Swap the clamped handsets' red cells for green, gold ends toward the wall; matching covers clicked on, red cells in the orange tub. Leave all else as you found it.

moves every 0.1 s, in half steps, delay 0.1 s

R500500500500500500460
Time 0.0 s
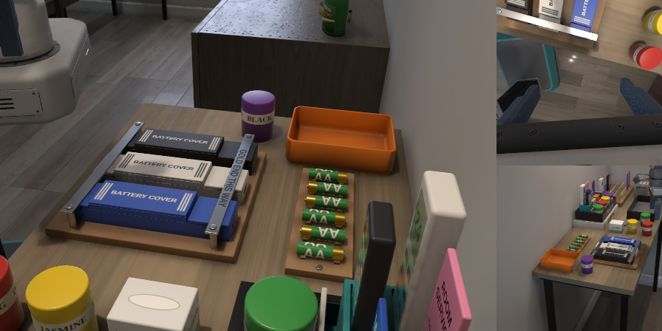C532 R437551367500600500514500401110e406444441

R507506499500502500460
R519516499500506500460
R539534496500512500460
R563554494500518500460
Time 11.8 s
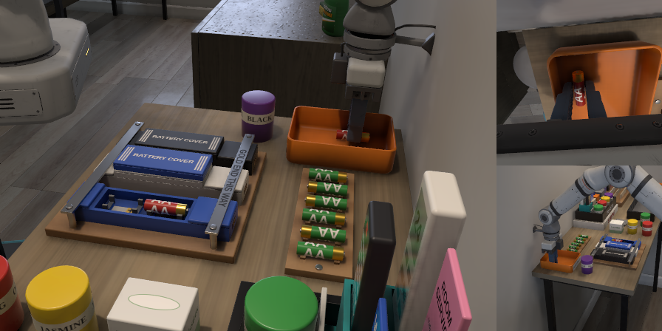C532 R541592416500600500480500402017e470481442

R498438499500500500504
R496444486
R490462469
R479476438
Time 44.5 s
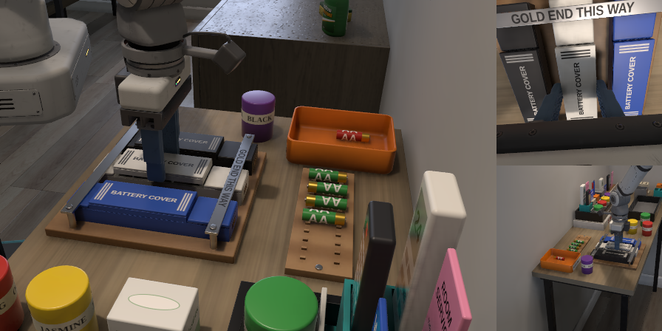C532 R474585381500600500480500402045e432457427

R493488471
R487494445
R485500423
R487508433
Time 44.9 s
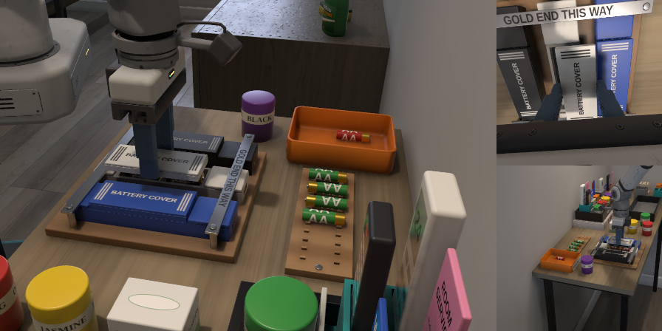C532 R473582374500600500480500402045e430458425

R491512458
R495510484
R500508496500500500511
R500506500500500500500
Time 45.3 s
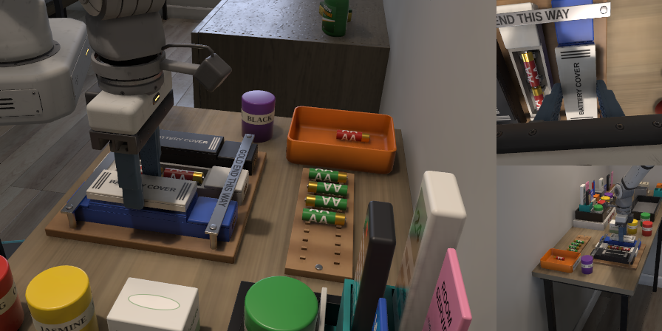C532 R471584364500600500480500402045e430461419

R500502500
hold
hold
hold
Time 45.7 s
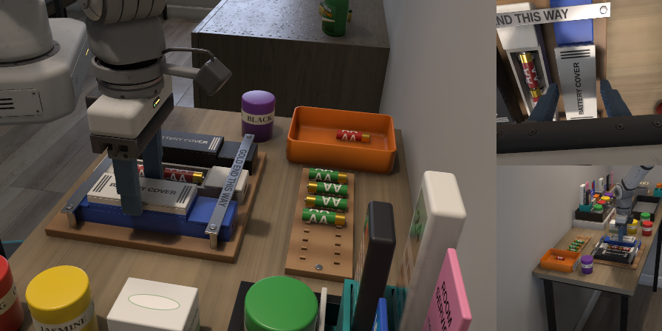C532 R471585364500600500480500402056e431462419

R500488500
R501478503
R497478514
R494484531500500500460
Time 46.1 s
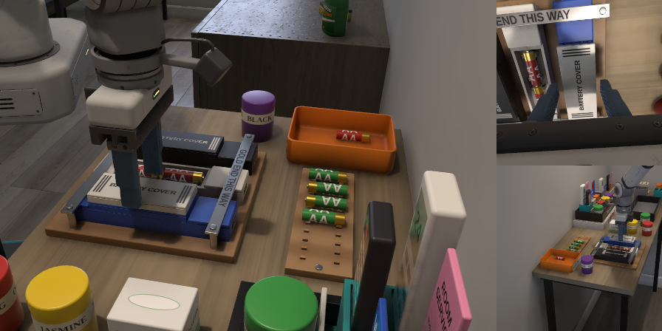C532 R471582365500600500480500402056e430461420

R489492560500500500460
R487502582500500500460
R486516570500500500461
R491528545
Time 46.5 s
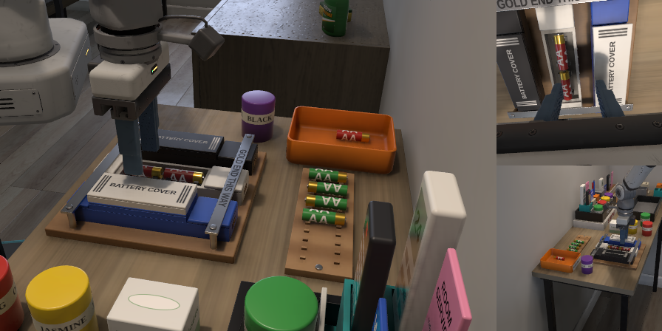C532 R468581378500600500480500402040e428456427

R496522520
hold
hold
hold
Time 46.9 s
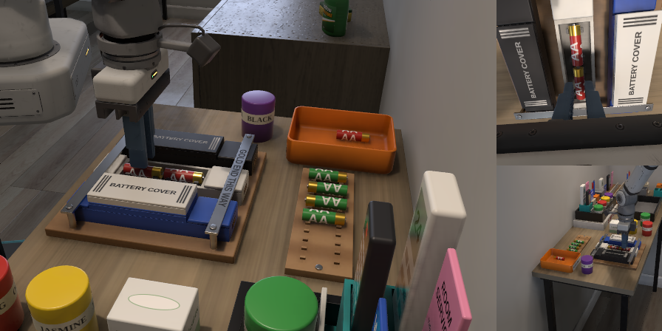C532 R467585382500600500480500402014e428455429

hold
hold
R500508500
R503518499
R503520499
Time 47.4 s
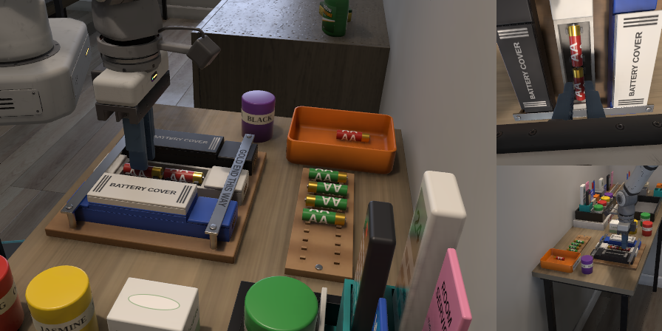C532 R467586382500600500480500402014e428455428

R500518500
R497514501
R500508500
hold
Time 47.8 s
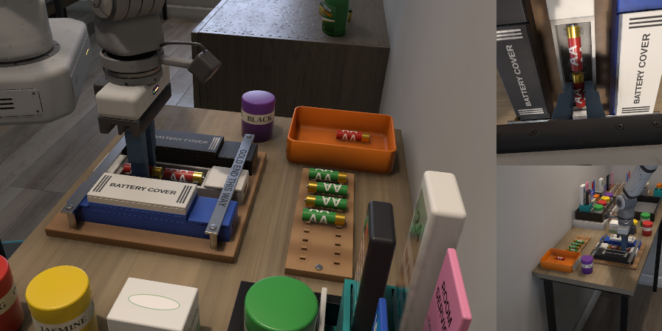C532 R467590382500600500480500402014e430457426

R500500500
R500500500500500500485
hold
R500500500
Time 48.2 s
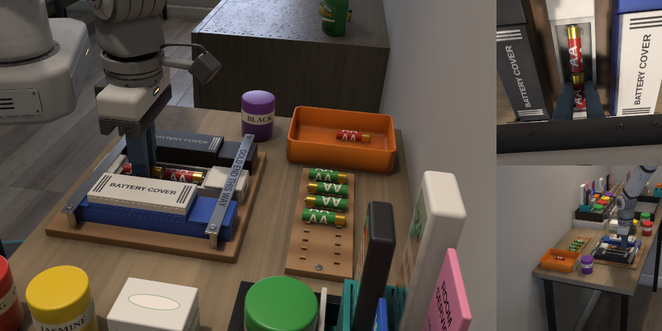C532 R468590382500600500480500402013e430457426

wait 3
R500494500
R500486500
R500470500
R502462501
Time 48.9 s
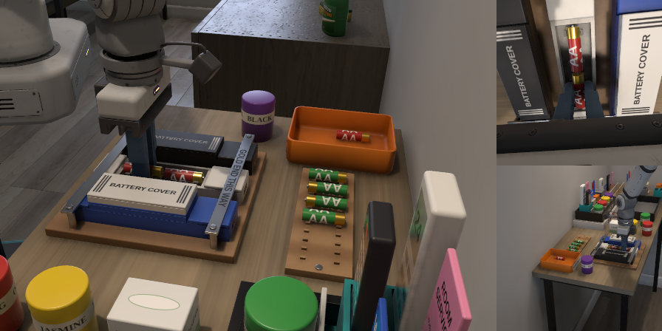C532 R468589382500600500480500402013e430457427

R511460504
R528460511
R555466521
R580474528
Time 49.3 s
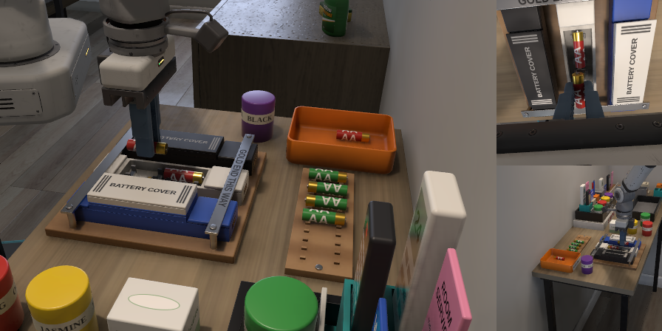C532 R470580383500600500480500402013e428454431

R598486534
R603496536
R607500538
R607500538
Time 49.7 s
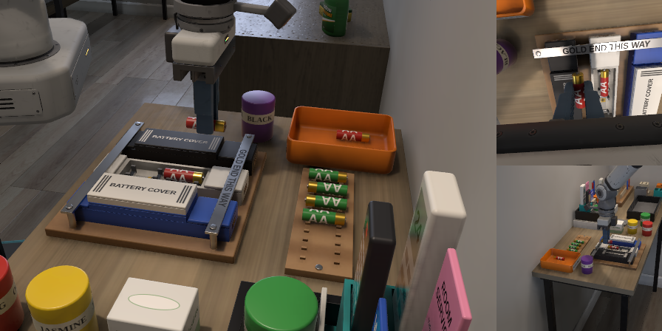C532 R490577390500600500480500402013e436456435

R607500538
R607500538
R607500538
R604502539
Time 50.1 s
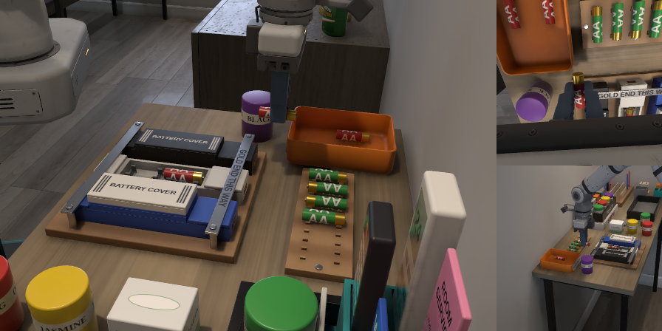C532 R514577399500600500480500402013e449463437

R597508535
R588516530
R565526522
R540532515
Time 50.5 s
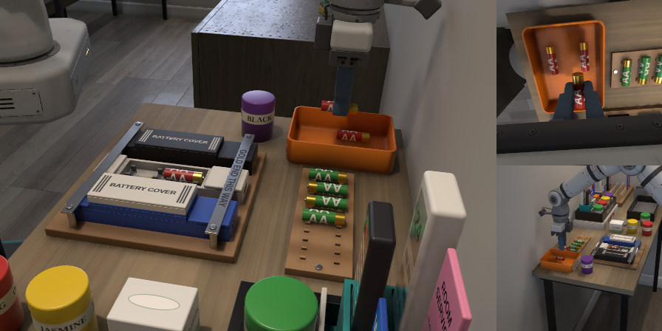C532 R535579407500600500480500402013e462473439

R517522507
hold
hold
hold
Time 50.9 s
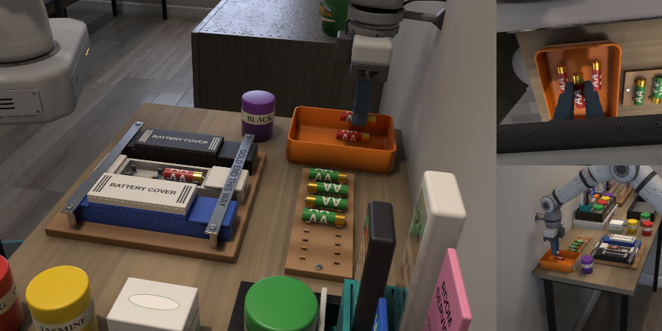C532 R541583409500600500480500402013e466477439

R499518497
R499536497
R498544499
R500540500
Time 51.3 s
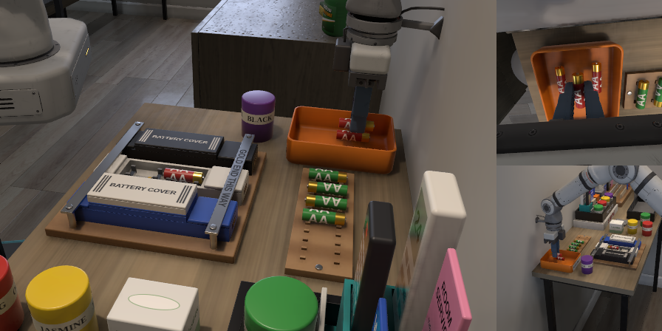C532 R540587408500600500480500402013e467479439

R500530500
R500520500500500500510
R500508500499500502504
hold
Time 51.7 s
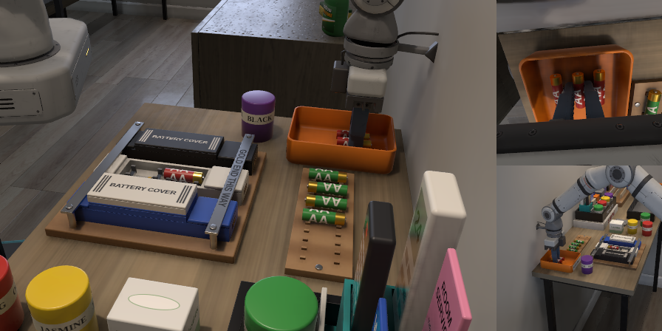C532 R540594408500600500480500402013e469482438

hold
hold
hold
hold
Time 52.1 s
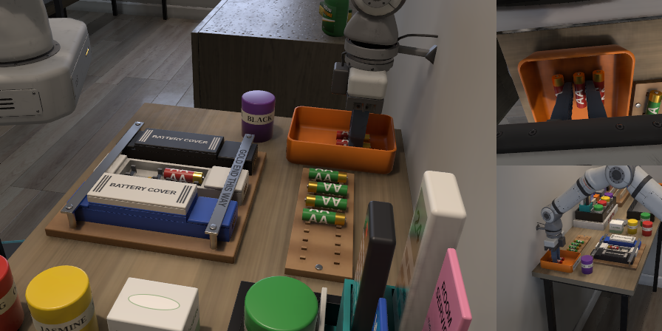C532 R540594408499600500480500402017e470483438

hold
R497486501
R497468501
R500448500
R499438497501500498504
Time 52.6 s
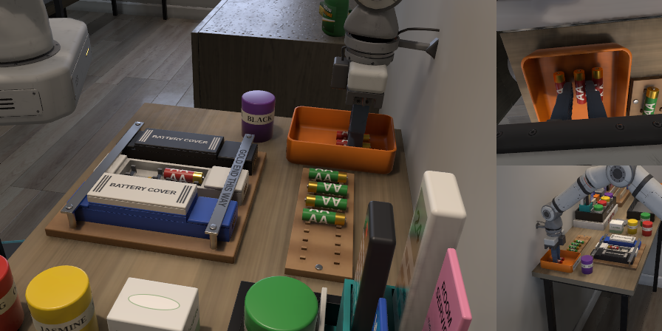C532 R540591408499600500480500402017e469481438

R495446488
R488462475500500500500
R481476451
R472484427
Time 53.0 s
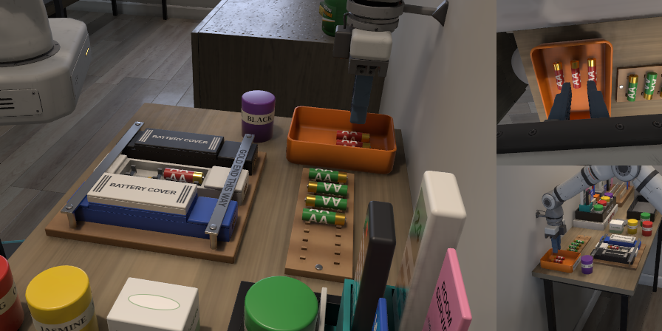C532 R539580406500600500480500402021e464476438

R464490412
R461496405
R462500404
R461502405
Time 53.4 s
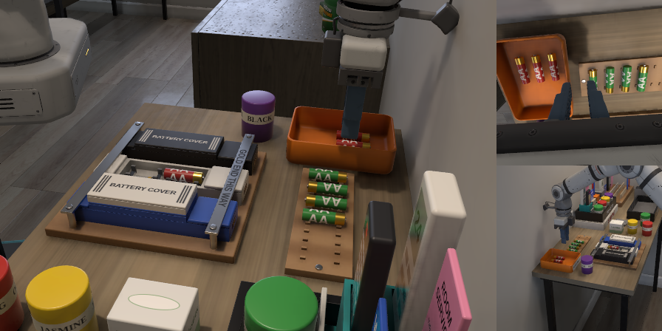C532 R532578388500600500480500402021e461476430

R462510411
R467520420
R477532442
R486538463
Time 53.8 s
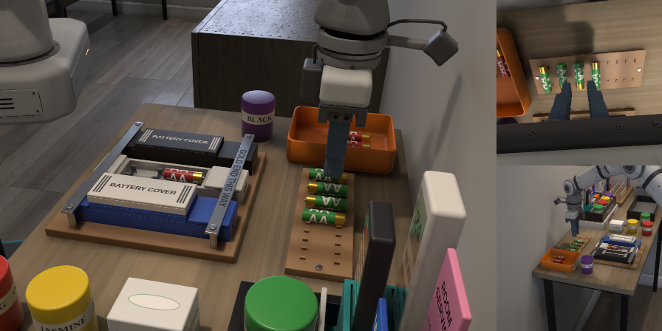C532 R524580368500600500480500402021e458481420

R493524484
R497508496
hold
hold
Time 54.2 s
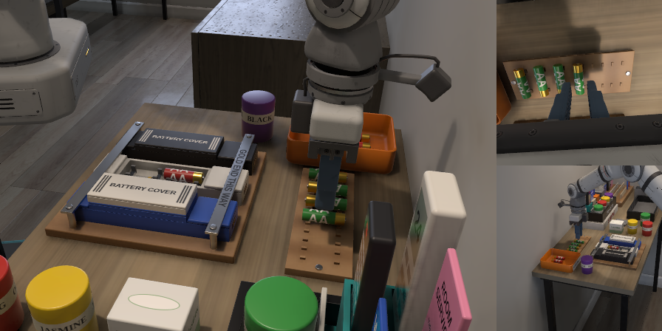C532 R522585363500600500480500402021e458484416

R503512499
R504524500
R502530501
R500528500
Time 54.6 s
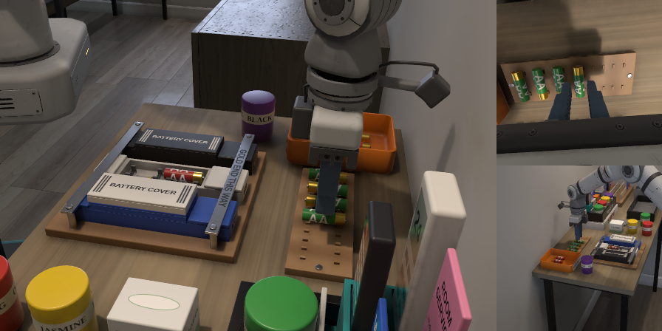C532 R523588363500600500480500402021e459486416

R500518500
R500512500
hold
hold
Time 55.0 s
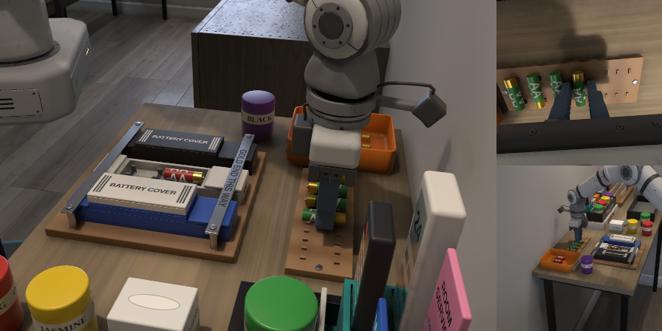C532 R523592363500600500480500402021e460488415

R500500500500500500479
hold
hold
hold
hold
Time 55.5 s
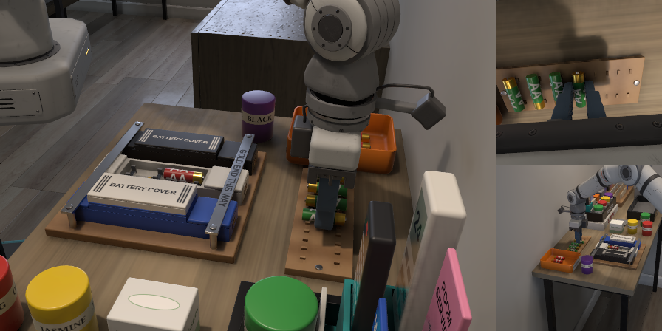C532 R523593363500600500480500402014e460488415

hold
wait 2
R500492500
R500482500
R500468500
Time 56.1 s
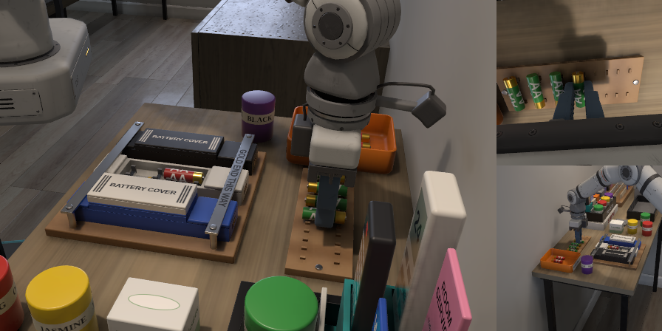C532 R523592363500600500480500402013e460488415

R497460501
R485456506
R466460511
R438466521
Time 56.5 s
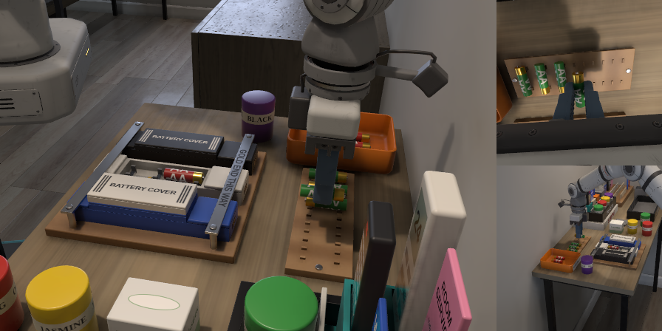C532 R521583364500600500480500402013e457483417

R410476530
R391486536
R385496539
R382500540
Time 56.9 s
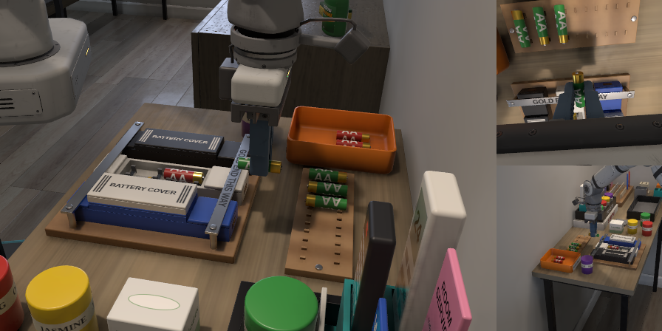C532 R501579371501600500480500402013e446469422

R382500540
R387506538
R401514534
R429522525
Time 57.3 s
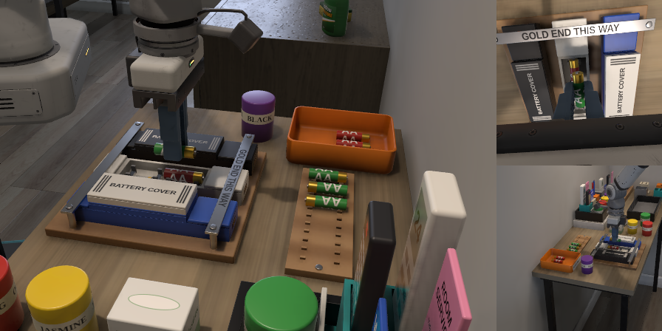C532 R476580379500600500480500402013e432457428

R457526515
R481518505
R495508502
R500500500
